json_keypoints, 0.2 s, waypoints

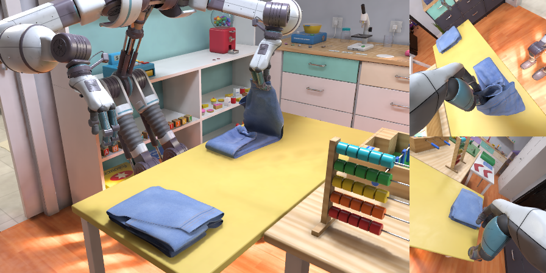R 466 -611 204, -10 1 -100, 97 -24 -10, 69, tips 21 14 153, 30 102 154, 6 103 155. L 628 28 231, 2 40 -91, 5 91 40, 0, tips 24 -54 151, 31 -71 155, 6 -64 152. Base. Camera 1345 -1261 635, -57 73 -39, 79 61 -2
{"right": {"points": [477.4, -612.1, 323.8, 423.0, -600.7, 208.5, 508.8, -621.7, 200.1], "thumb": [21.3, 13.6, 152.8], "index": [30.3, 102.4, 154.5], "middle": [5.9, 103.0, 154.5]}, "left": {"points": [625.7, -20.8, 340.4, 628.7, 36.7, 234.7, 627.7, 18.5, 226.6], "thumb": [23.9, -53.8, 151.3], "index": [31.2, -70.7, 155.0], "middle": [5.6, -64.5, 152.1]}, "base": [0.0, 0.0, 0.000]}

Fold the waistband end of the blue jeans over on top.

{"right": {"points": [477.3, -612.2, 323.7, 422.8, -600.7, 208.5, 508.9, -621.8, 200.1], "thumb": [21.4, 13.3, 152.8], "index": [30.2, 102.7, 154.5], "middle": [5.9, 102.4, 154.6]}, "left": {"points": [624.8, -48.7, 334.2, 628.7, 14.1, 231.6, 627.8, -3.7, 222.6], "thumb": [25.1, -77.1, 140.7], "index": [29.3, -49.9, 146.3], "middle": [6.5, -60.2, 149.8]}, "base": [-0.1, 0.1, 0.000]}
